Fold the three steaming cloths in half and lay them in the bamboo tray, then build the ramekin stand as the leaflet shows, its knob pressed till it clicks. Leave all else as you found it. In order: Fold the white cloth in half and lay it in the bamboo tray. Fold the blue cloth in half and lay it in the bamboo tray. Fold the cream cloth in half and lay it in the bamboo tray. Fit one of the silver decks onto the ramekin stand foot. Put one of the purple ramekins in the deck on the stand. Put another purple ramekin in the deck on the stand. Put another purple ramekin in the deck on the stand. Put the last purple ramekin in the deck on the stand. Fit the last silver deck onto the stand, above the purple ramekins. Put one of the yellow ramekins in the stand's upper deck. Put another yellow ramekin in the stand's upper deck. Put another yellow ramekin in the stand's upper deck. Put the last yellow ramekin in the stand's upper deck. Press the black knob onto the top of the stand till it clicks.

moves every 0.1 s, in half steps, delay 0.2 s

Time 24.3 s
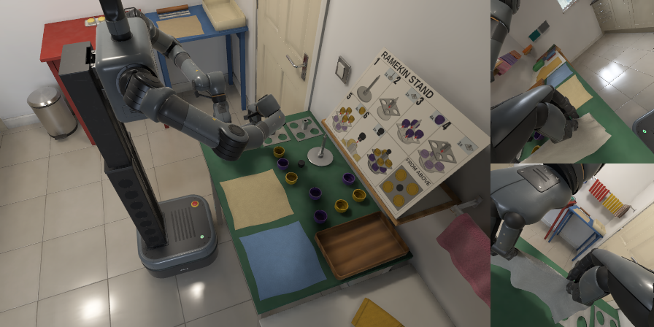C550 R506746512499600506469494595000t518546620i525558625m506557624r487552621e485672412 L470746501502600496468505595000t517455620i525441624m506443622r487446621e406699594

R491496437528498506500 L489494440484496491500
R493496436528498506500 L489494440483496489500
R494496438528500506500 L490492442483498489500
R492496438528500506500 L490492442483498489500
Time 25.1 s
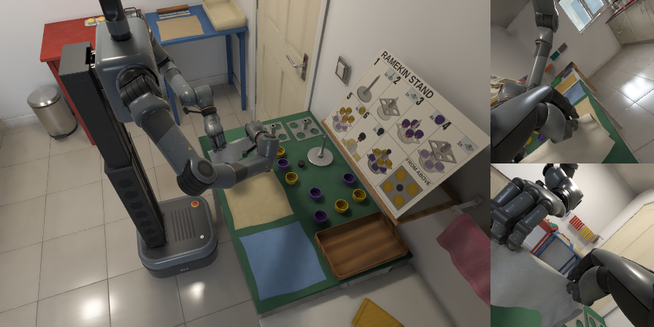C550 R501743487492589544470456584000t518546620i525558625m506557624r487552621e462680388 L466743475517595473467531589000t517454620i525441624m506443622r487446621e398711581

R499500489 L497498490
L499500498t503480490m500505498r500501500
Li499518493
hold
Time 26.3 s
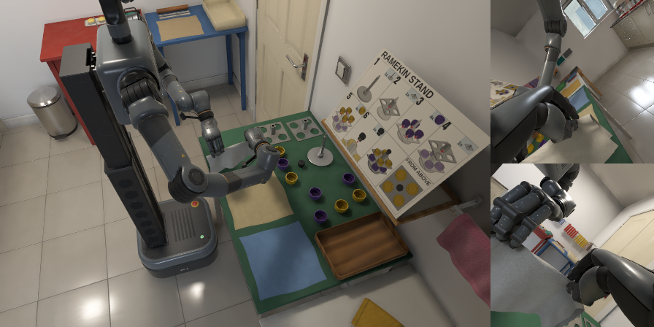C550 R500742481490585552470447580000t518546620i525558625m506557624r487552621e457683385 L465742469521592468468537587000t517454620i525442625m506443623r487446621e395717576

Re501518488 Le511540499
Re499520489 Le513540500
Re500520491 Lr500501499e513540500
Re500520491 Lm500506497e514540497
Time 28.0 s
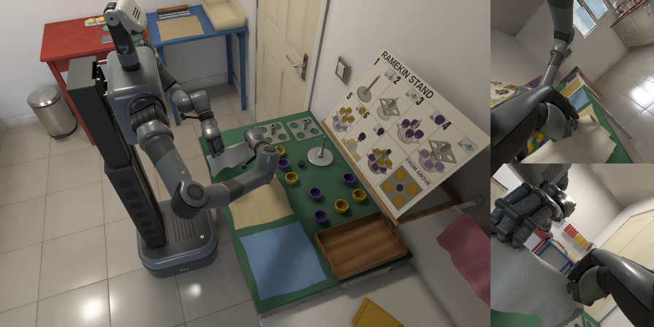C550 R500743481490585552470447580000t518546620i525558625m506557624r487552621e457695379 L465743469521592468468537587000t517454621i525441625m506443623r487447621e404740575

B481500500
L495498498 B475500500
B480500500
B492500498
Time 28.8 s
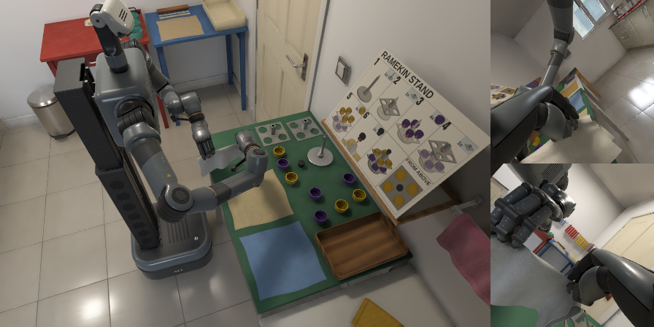C550 R492743477491585552471447580000t518546620i525558625m506557624r487552621e448694376 L457743465521592468469537587000t517454621i525441625m506443623r487447621e396740572

B498500460
B497500453
R504502500 L504502500 B497500446
B497500441
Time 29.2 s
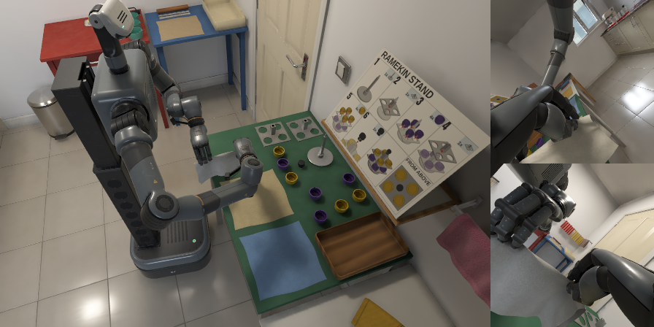C550 R490742465496585553479447582000t518546620i525558625m506557624r487552621e438695370 L453742457518592466478537590000t517454621i525441625m506443623r487447621e403740570

B496500435
L495498498 B496500430
B496500425
R499500498 B496500422
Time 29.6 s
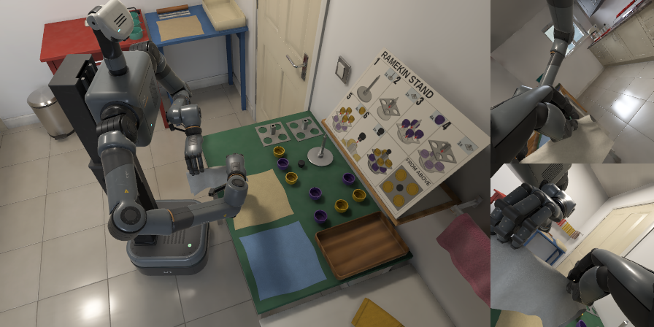C550 R483743445506585553495447585000t518546620i525558625m506557624r487552621e415694361 L446743444511592463495537593000t517454621i525441625m506443623r487447621e416740564

B495500419
L500500500 B495500417
Lr500501500 B495500415
R498500501500502500500 B495500415
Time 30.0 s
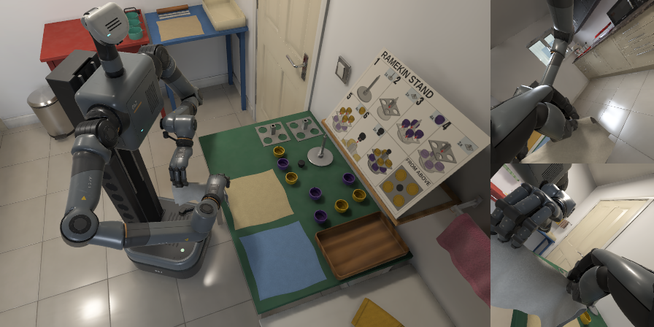C550 R469743421518585550515447584000t517546620i525558625m506557624r487552621e384694356 L433743429502592462516537591000t516454621i524442625m506443623r487447621e432740553

B495500415
B495500417
B496500419
B496500423
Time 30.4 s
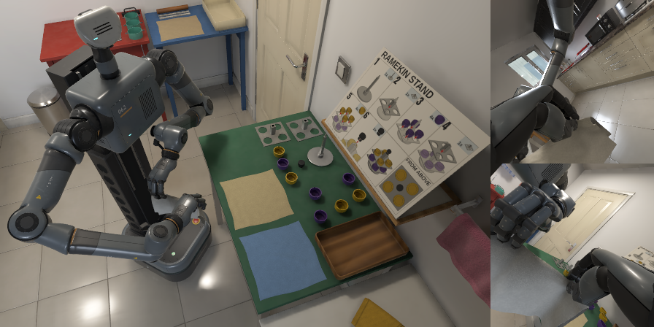C550 R448743400530584544536447577000t517546620i525558625m506557624r487552621e350694358 L415743417492592463539537584000t516454621i524442625m506443624r487448621e445740537

B496500427
B496500431
B496500436
R501498502 B496500443
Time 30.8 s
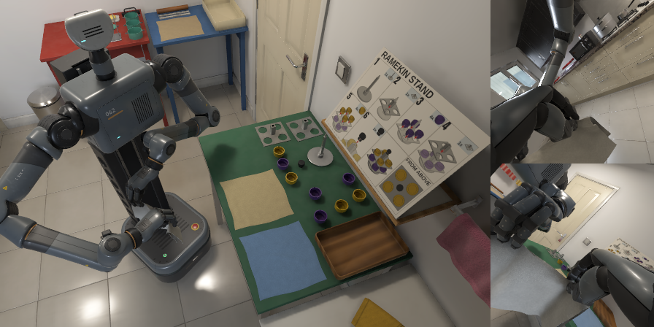C550 R426743386539584536552447567000t517546620i525558625m506557624r487552621e319694368 L397743410484592465557537574000t516454621i524443625m506443624r487448621e454740520

B497500450
R503500501 B497500457
L503500501 B498500464
R503500501500498500500 B498500472
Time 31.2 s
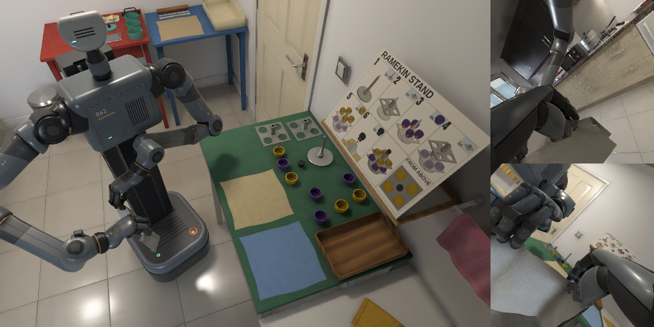C550 R408742380545584529563447557000t517546620i524558625m506557624r487552621e298694380 L383743408479592468568537563000t516454621i524443625m506443624r487448621e457740506

B499500480
B499500489
R503500501 L503500501 B501500496
B507500499
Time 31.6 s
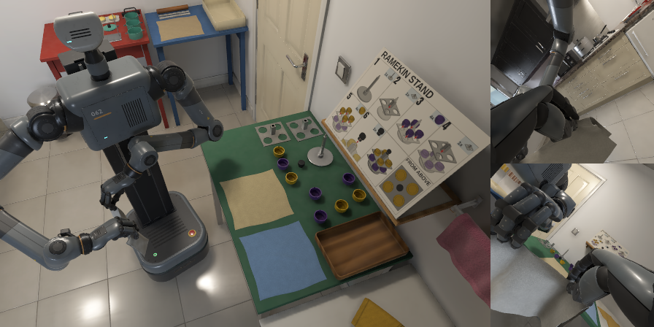C550 R399743378547584526566447553000t517546620i524558625m506557624r487552621e289695387 L376743407476592470573537558000t516454621i524443625m506443624r487448621e458740499

B516500498
B527500497
B537500496
B545500495
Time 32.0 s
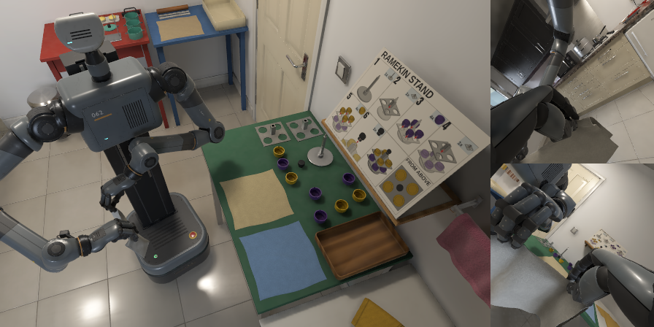C550 R400742374547584525567447552000t517546620i524558625m506557624r487552621e290695385 L378742404476592470573537557000t516454621i524443625m506443624r487448621e460740495

B552500494
B559500492
B564500491
B567499489
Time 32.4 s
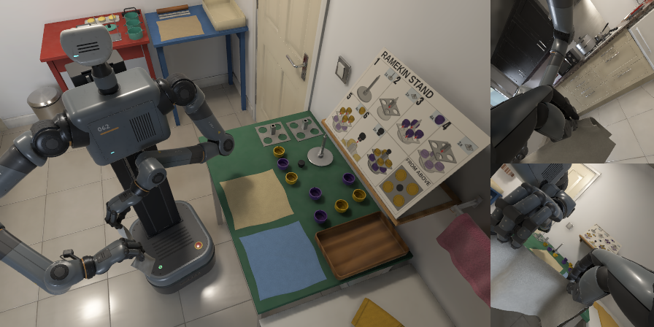C550 R410743356548584525568447551000t517546620i524558625m506557624r487552621e298695371 L388743387476592471574537556000t516454621i524443625m506443624r487448621e471740478

B568499489
B568499490
Lm500507497 B566500492
B563500491
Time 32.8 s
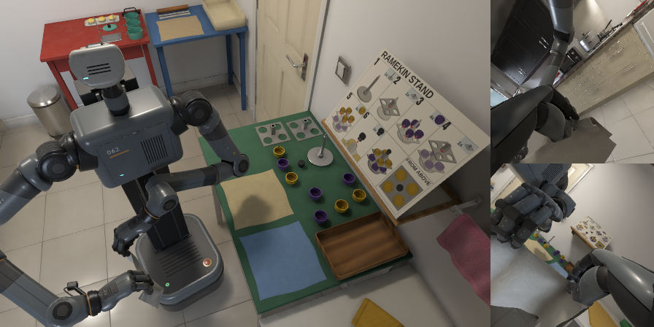C550 R422743330548585523569447549000t517546620i524558625m506557624r487552621e310695350 L401743362474592472576537553000t516454621i524443625m506443624r487448621e486740451

B558499491
B551499491
B542500494
B534500497
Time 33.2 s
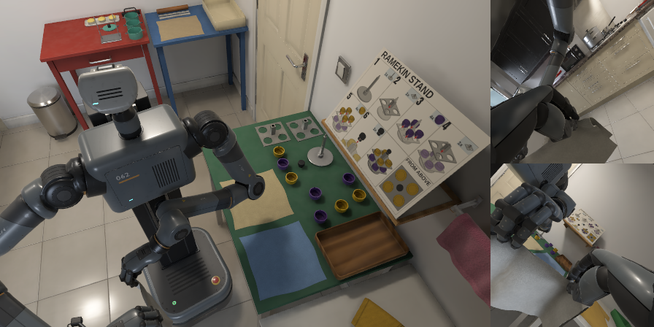C550 R432743307549585522571447547000t517546620i524558625m506557624r487552621e322695329 L413743339473592473578537551000t516454621i524443625m506443624r487448621e500740425

B524500497
B514500497
L497498504 B505500500
B501500505
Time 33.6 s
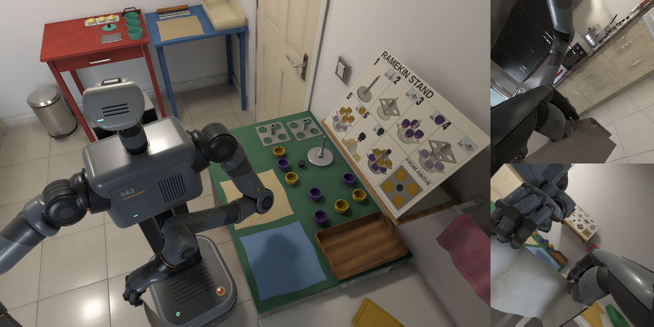C550 R438743295549585522571447546000t517546620i524558625m506557624r487552621e328695317 L418743327473592473578537550000t516454621i524443625m506443624r487448621e508740411

B502500512
B504500521
B506500529
B507500537
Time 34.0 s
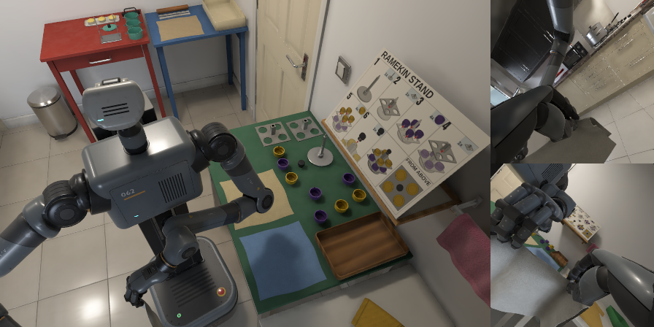C550 R440742295549584522570447548000t517546620i524558625m506557624r487552621e330695314 L420742327474592472577537552000t516454621i524443625m506443624r487448621e509740410

R503500501 B508500543
B509500549
B511500555
L503500501 B512501561
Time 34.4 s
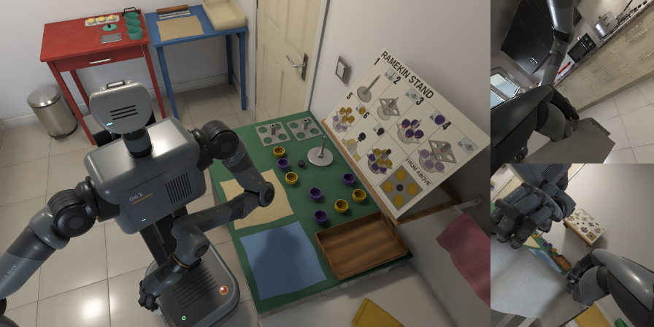C550 R455743295546584528564447555000t517546620i524558625m506557624r487552621e342695303 L431743324477592469571537560000t516454621i524443625m506443624r487448621e509740417

R504500498 B513501567
B514501572
B515501575
L501500502500498500500 B516501579
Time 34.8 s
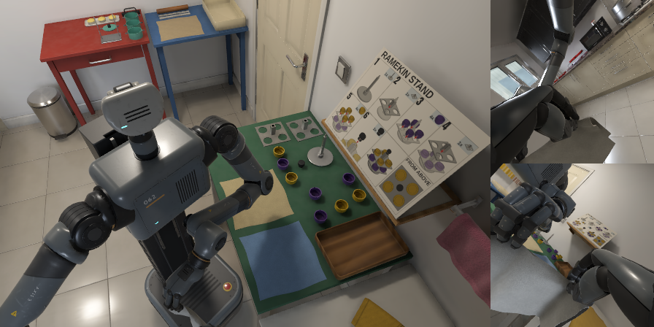C550 R478743299540584536553447566000t517546620i524558625m506557624r487552621e364695286 L449743323483592466558537572000t516454621i524443625m506443624r487448621e509740429

R501500502 B516501582
B517501584
B517501585
B517501586
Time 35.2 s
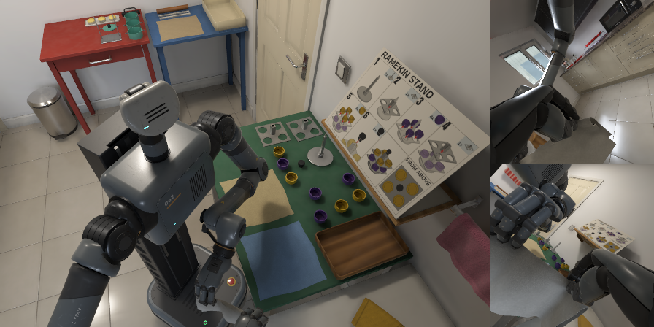C550 R506743311530584544536447577000t517546620i524558625m506557624r487552621e398695272 L472743327492593463539537584000t516454621i524443625m506443624r487448621e505740444

B517501586
B517502585
B516502584
B516502581
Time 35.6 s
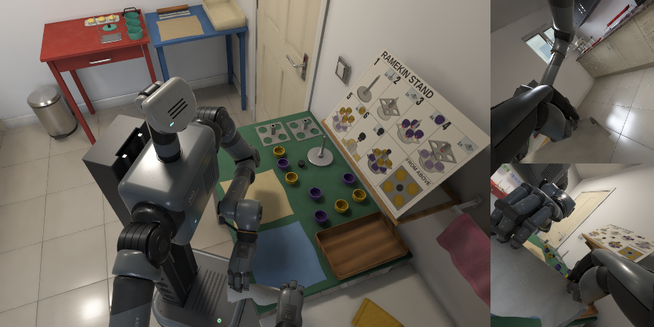C550 R531743330518584550516447583000t517546620i524558625m506557624r487552621e436695265 L495743337502592462517537591000t516454621i524443625m506443624r487448621e498740458

B516501577
B515501573
B514501570
B513501565
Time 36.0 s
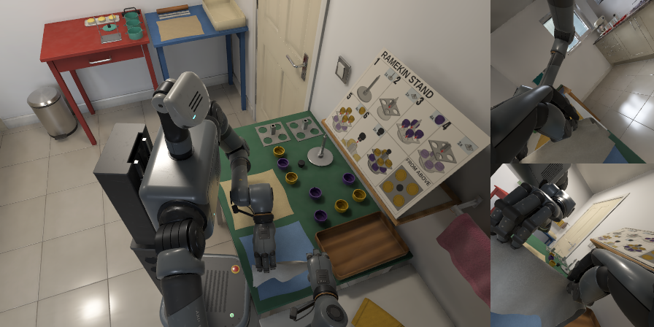C550 R551743353506585553496447585000t517546620i524558625m506557624r487552621e475695268 L513743352511592463495537593000t516454620i524443625m506443624r487448621e487740470

B512501559
B510501552
B509501546
B508501540
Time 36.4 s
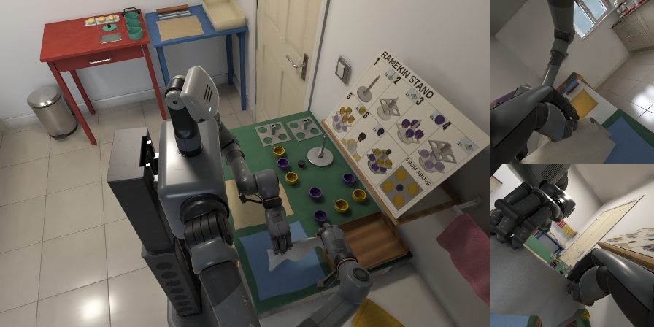C550 R562743375496585553479447582000t517546620i524558625m506557624r487552621e504695276 L525743366517592466477537590000t516454620i524443625m506443624r487448621e477740478

R499500498 B507501533
R499500498 L499500498 B505501526
B504501518
R498498496 L498498496 B502501510
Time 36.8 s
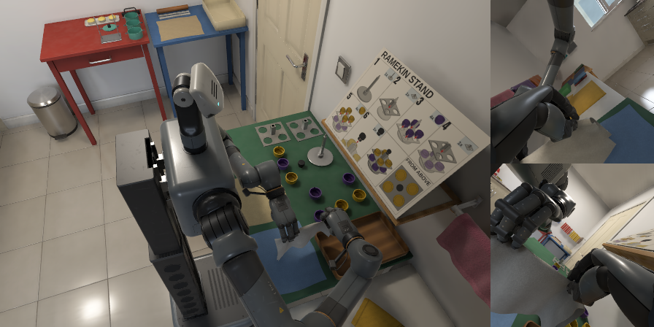C550 R566743388490585552470447579000t517546620i524558625m506557624r487552621e522695285 L531743376521592468467537587000t516454620i524443625m506443624r487448621e469740481

hold
hold
hold
hold
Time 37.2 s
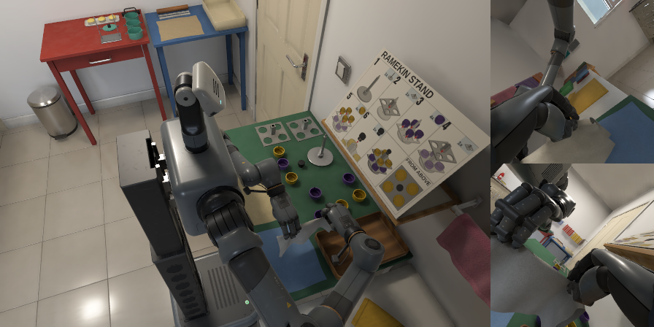C550 R567743391488585552468447579000t517546620i524558625m506557624r487552621e526695288 L532743378522592469465537586000t516454620i524443625m506443624r487448621e467740482

hold
B500500500
hold
hold
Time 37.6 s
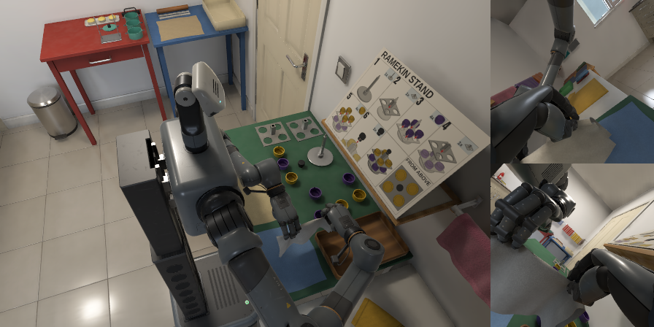C550 R567743391488584552468447579000t517546620i524558625m506557624r487552621e526695288 L532743378522592469465537586000t516454620i524443625m506443624r487448621e467740482

hold
hold
hold
hold
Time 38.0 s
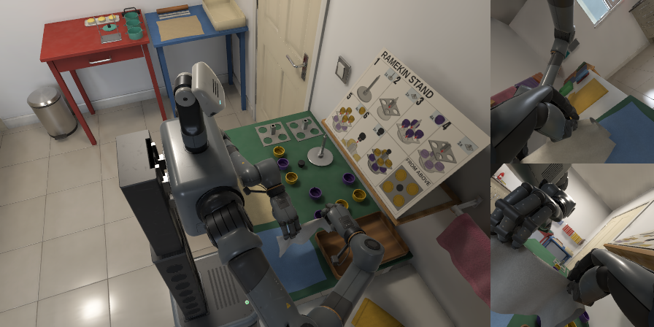C550 R567743391488584552468447579000t517546620i524558625m506557624r487552621e526695288 L532742378522592469465537586000t516454620i524443625m506443624r487448621e467740482

hold
hold
hold
hold
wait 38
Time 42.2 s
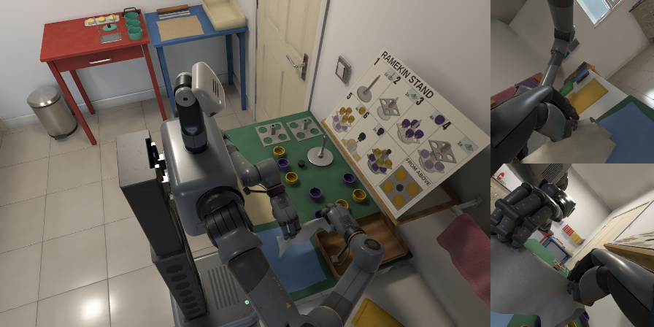C550 R567743391488584552468447579000t517546620i524558625m506557624r487552621e526695288 L532742378522592469465537586000t516454620i524443625m506443624r487448621e467740482

hold
hold
hold
hold
hold
Li498518492
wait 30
R507500501502500499500 L506500503499500498500
R516500505504502498500 L516500505496500497500
R530500509506504499500 L531500511494500497500
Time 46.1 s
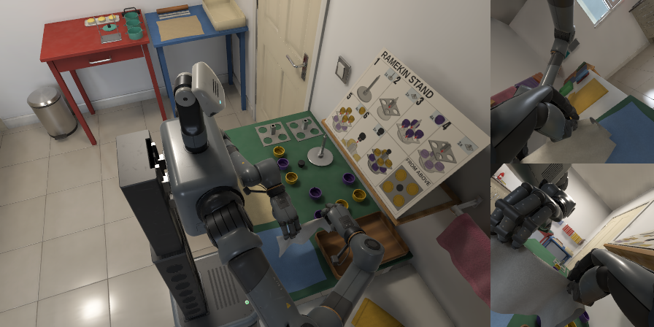C550 R567743391488584552468447579000t517546620i524558625m506557624r487552621e526695288 L532742378522592469465537586000t516454620i524443625m506443624r487448621e467740482

R543500513508506498500 L542502516493500495500
R552502513508506498500 L551502518492500493500
R555500514510506497500 L553502519492500493500
R556500516510506497500 L554502521492500493500
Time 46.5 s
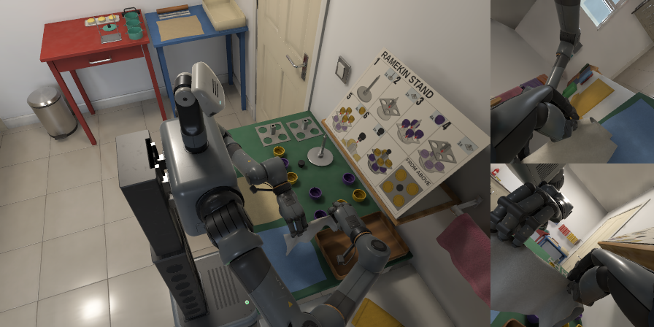C550 R575743393491582557470444577000t517546620i524558625m506557624r487552621e528698290 L540743380525590465466542584000t516454620i524443625m506443624r487448621e469739484

R554500517510506497500t504520490 L552500522489500492500
R554500517508506498500 L552500522491500491500
R555500518505506497500 L554502521492500493500
R553500519505504497500 L554500521493498495500
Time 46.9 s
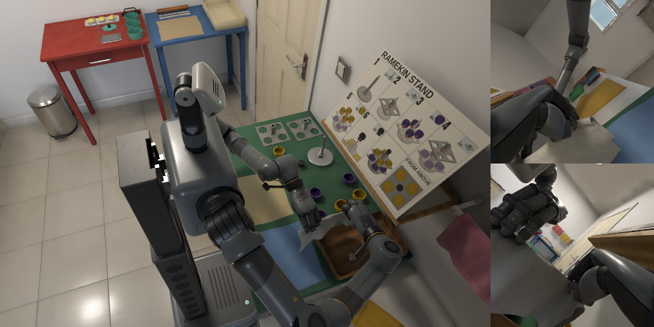C550 R587743396495578563472438574000t517546620i524558625m506557624r487552621e533704296 L551743384530586458469550581000t516454620i524443625m506443624r487448621e473736488

R554500521503504496500 L552500522494498497500
R552498522503504496500 L552500522494498497500
R552498522503504496500 L555500523494498497500e524484507
R552500522 L553502524495498496500
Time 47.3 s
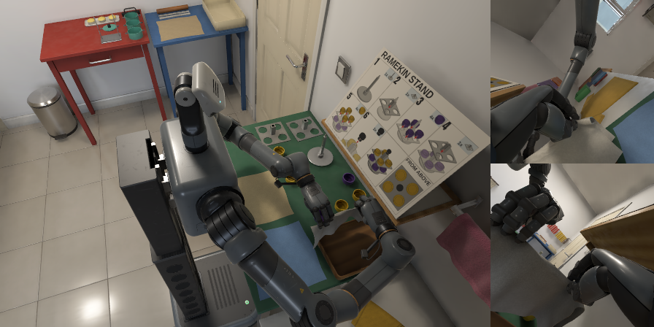C550 R599743401498576565473437573000t517546620i524558625m506557624r487552621e539707305 L563743389533583455471555578000t516454620i524443625m506443624r487448621e479732491

R554500521501502497500 L552500522494500494500
R551500520500504496500 L551500520493500495500
R546498519 L547500520494498497500
R533498514501502497500 L533500516
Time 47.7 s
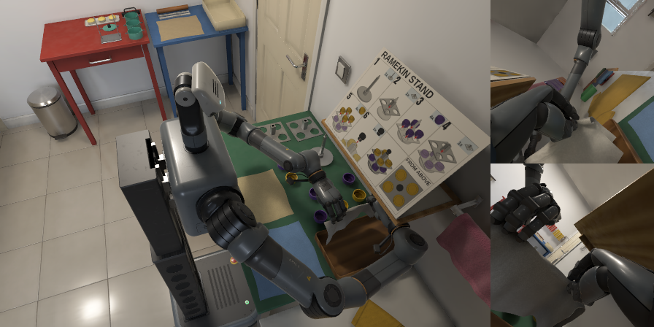C550 R611743405501575567473436572000t517546620i524558625m506557624r487552621e546708315 L575743393536579451472559576000t516454620i524443625m506443624r487448621e485727493

R521498509 L521500509
L508500502499500498500
hold
R500500500
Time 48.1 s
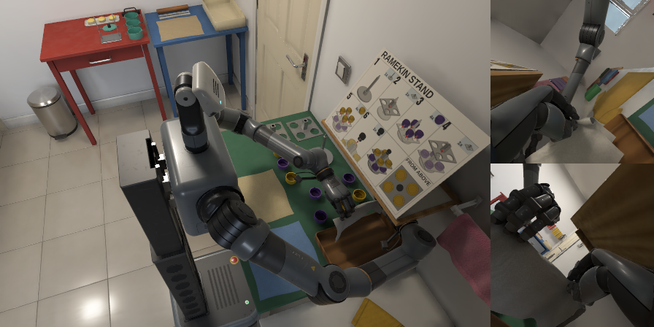C550 R617743408502574567473436572000t517546620i524558625m506557624r487552621e550707323 L582743396537578449472561574000t516454620i524443625m506443624r487448621e489724494

hold
hold
R500500500
hold
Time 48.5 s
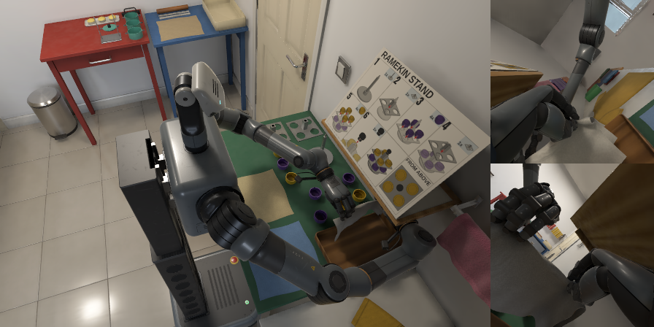C550 R617743408503574567473436572000t517546620i524558625m506557624r487552621e550707323 L582743396538577449473562574000t516454620i524443625m506443624r487448621e489724494

hold
hold
hold
hold
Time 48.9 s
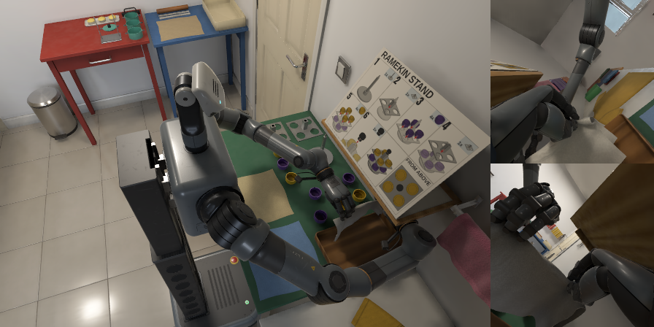C550 R617743408503574567473436572000t517546620i524558625m506557624r487552621e550707323 L582743396538577449473562574000t516454620i524443625m506443624r487448621e489724494

hold
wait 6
R500502500 L500502500503500501500
R500504500496500497500 L500506500505498502500
R500510500491500496500 L500510496511498503500
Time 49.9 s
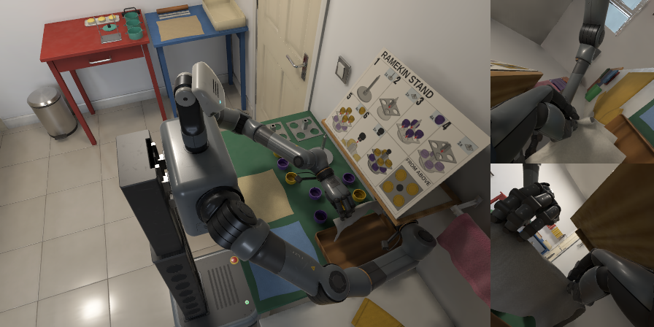C550 R617743408503574567473436572000t517546620i524558625m506557624r487552621e550707323 L582743396538578449473561574000t516454620i524443625m506443624r487448621e489724494

R501514497486500496500 L501514493515500503500
R501516497486500494500 L502516495518498504500
R501518497485500492500 L502518495520498503500
R499518498484500495500 L501518493520498503500
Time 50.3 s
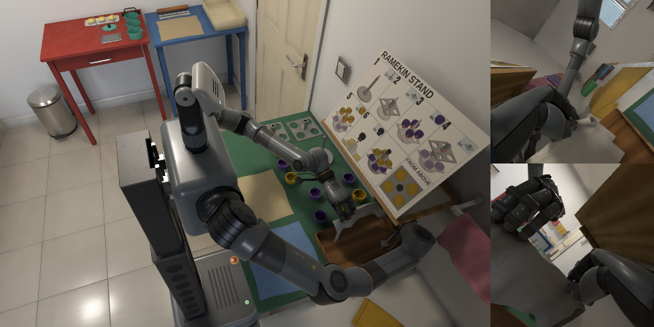C550 R617745407505579561472442577000t517546620i524558625m506557624r487552621e550706323 L582745395536583457471554579000t516454620i524443625m506443624r487448621e491724493

R499518498484500495500 L501518493520498503500
R502518499483500493500 L502518495520498503500
R502518499485500492500 L502518495520498503500
R501518497486500494500 L501518493518498504500
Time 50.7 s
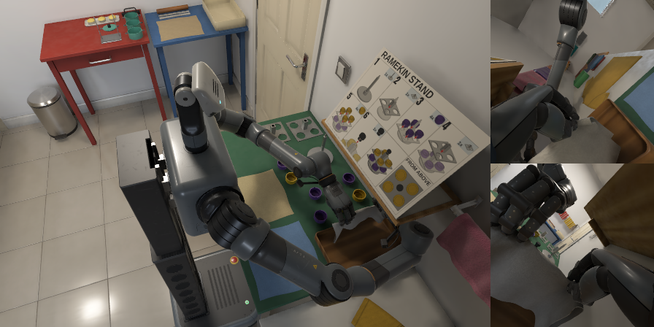C550 R618750407508585551469453583000t517547620i524558625m506557624r487552621e551704322 L582750394534589470468541586000t516454620i524443625m506443624r487448621e494724490

R499516498486500494500 L501514493518500504500
R499510498489500497500 L500512496513500502500
R500506500494500497500 L501508497507498501500
R500504500
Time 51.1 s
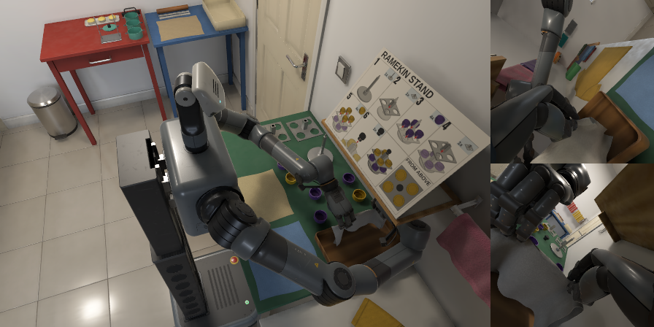C550 R618754406512590542468464587000t517547620i524558625m506557624r487552621e552702321 L583754393532593483467528590000t516454620i524443625m506443624r487448621e497723486

hold
hold
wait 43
R501502497 L500502496503500501500
R502504492 L502504492505500502500
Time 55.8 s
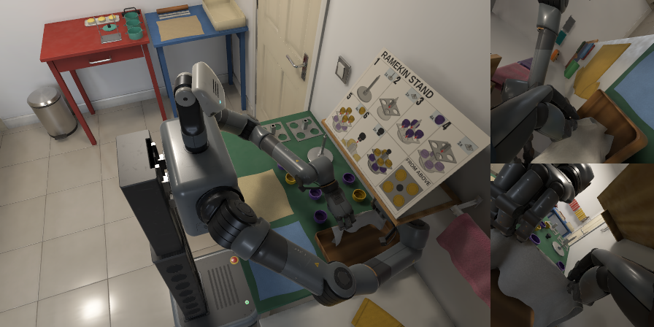C550 R618754406513591540467466588000t517547620i524558625m506557624r487552621e552701321 L583754393532594485466526590000t516454620i524443625m506443624r487448621e498724486

R506510486497500499500 L505508484508500502500
R509514479 L508512477509500504500
R509514475 L508516473512500505500
R509516475499500498500 L510516472514500504500
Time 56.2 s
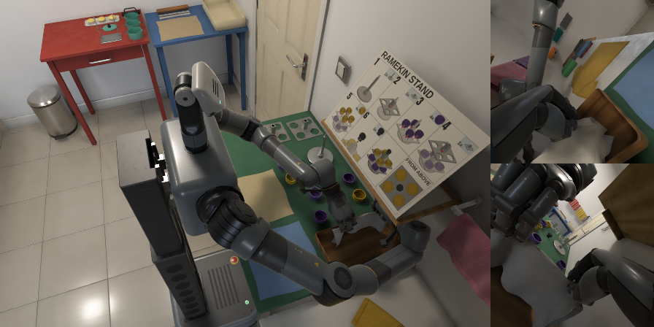C550 R619756403513591539467467588000t517547620i524558625m506557624r487552621e552702321 L584756391530595489466522591000t516454620i524443625m506443624r487448621e500723483

R511516474 L510516472514500504500
R509516475499502498500 L510514472512500505500
R509516475 L510516472511500503500
R511518474496500497500 L508518473511500503500
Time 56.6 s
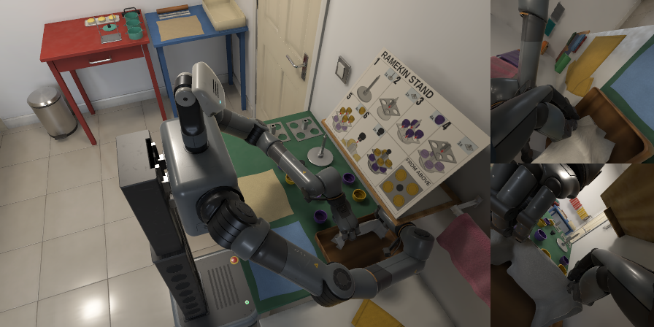C550 R621759398514591539467467589000t517547620i524558625m506557624r487552621e552702321 L586759385527596498465512593000t516453620i524443625m506443624r487448621e506721476

R509518475 L511516474511500503500
R510518476 L511516474512500505500
R510520476499500498500 L509518475512500505500
R508520477498502496500 L509518475511500503500
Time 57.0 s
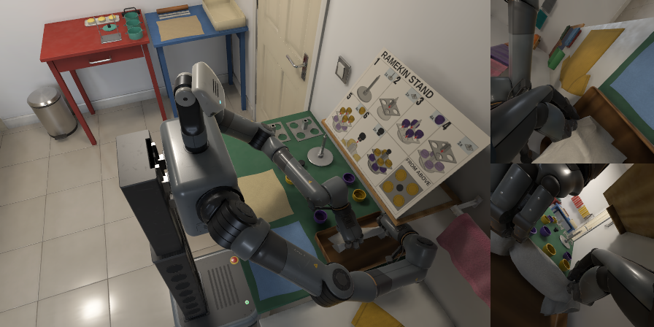C550 R623763392515591538467469589000t517547620i524558625m506557624r487552621e551703321 L588763379524597506465503594000t516453620i524443625m506443624r487448621e511719468

R507520476 L508518473510500502500
R509520475497500499500 L508520473511500503500
R508520477497500499500 L507520476511500503500
R509520479 L510518476511500503500e517476459
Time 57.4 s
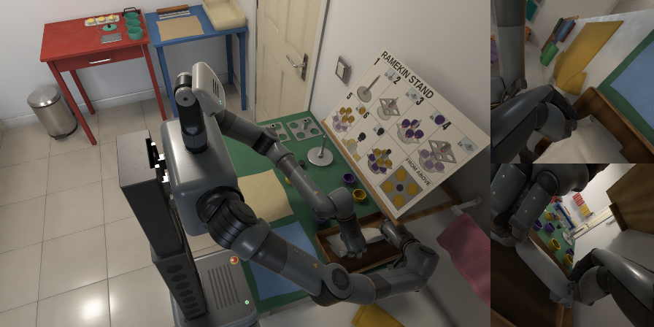C550 R625768387517592537467470590000t517547620i524558625m506557624r487552621e551705322 L590768374520597514465494594000t516453620i524443625m506443624r487448621e515716459

R509520479498500496500 L508520477511500503500e521466462
R508516480 L508516477510500502500e519464463
R505512484 L507512483505500502500e513472473
R504508491 L503506489503500501500e509482482
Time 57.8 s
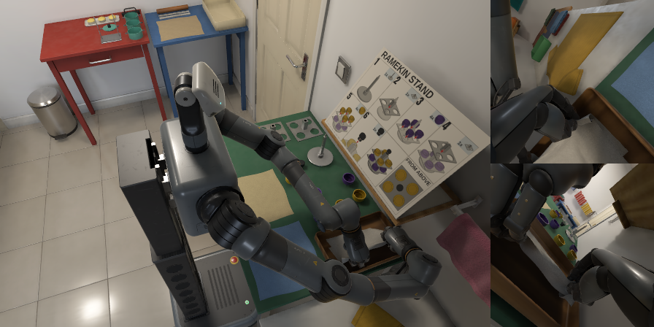C550 R627772382518592536466472590000t517547620i524558625m506557624r487552621e551706325 L592772369517596522465485593000t516453620i524443625m506443624r487448621e519711450

L501502497
R500500500 L500500500
hold
hold
